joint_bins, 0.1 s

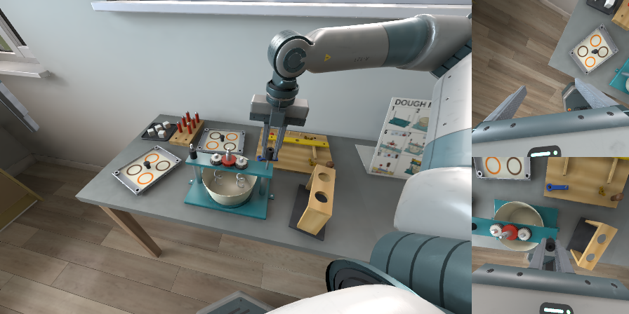R joints 123 55 -108 131 -70 86 -74, 442 -264 219, 0 0 -100, -57 -82 0, 22. L joints 118 44 -105 72 -73 100 -152, 679 387 312, 0 0 -100, 0 -100 0, 128. Torso joints 639. Base. Head -22 44. Camera 132 -31 568, 67 -27 -70, -37 -93 0

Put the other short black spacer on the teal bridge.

127 128 128 128 127 127 128 22 128 128 128 128 128 128 128 255 128 128 128 128 128 128
